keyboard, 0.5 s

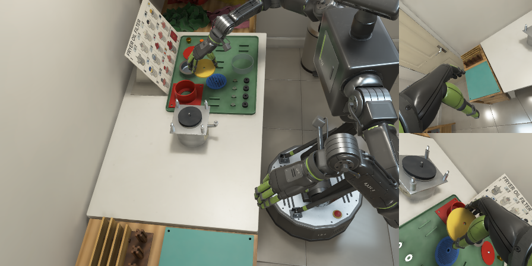R -90 1158 1152, -1 100 0, -98 -1 -22, 92, tips 15 -8 124, 21 99 126, 4 99 126, -13 94 121, -28 94 107. L 130 870 409, 0 100 0, 100 0 6, 96, tips 15 12 123, 21 -106 124, 4 -106 125, -13 -107 122, -28 -104 102. Base. Camera 2087, -8 82 57, 100 9 0

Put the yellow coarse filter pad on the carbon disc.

R> a38 r24 s138 x15 index -1 1 0 middle 1 -1 0 L> s1
